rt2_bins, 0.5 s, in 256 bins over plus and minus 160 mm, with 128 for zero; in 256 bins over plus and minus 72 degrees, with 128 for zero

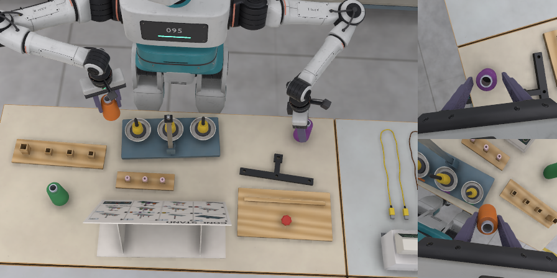R 293 -211 183, 0 0 -100, 39 -92 1, 51. L 283 460 69, 3 26 -97, 99 -12 0, 80. Base. Camera 1084 93 1677, -42 2 -91, -4 100 4

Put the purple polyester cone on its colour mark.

0 123 210 163 128 128 128 168 128 129 125 128 128 128 170 128 128 128
